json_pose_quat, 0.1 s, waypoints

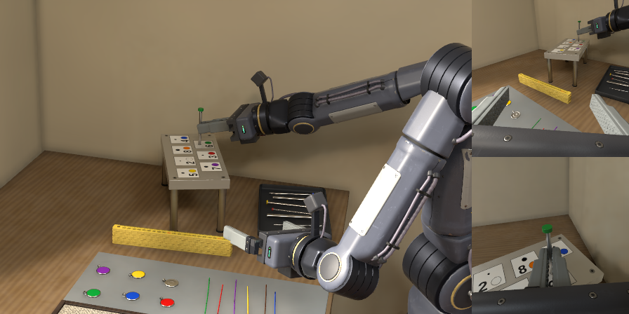R 698 171 162, 82 49 -29, 51 -86 0, 5. L 316 375 140, 97 -17 -17, -20 -97 -15, 110. Camera -488 1219 760, 66 -64 -39, -68 -73 6
{"right": {"position": [0.698, 0.171, 0.162], "rotation": [0.158, -0.775, -0.212, -0.573], "gripper": 0.005}, "left": {"position": [0.316, 0.375, 0.140], "rotation": [0.007, 0.754, -0.125, 0.645], "gripper": 0.110}}

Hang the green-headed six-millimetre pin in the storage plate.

{"right": {"position": [0.698, 0.171, 0.151], "rotation": [0.155, -0.779, -0.213, -0.569], "gripper": 0.000}, "left": {"position": [0.316, 0.374, 0.140]}}
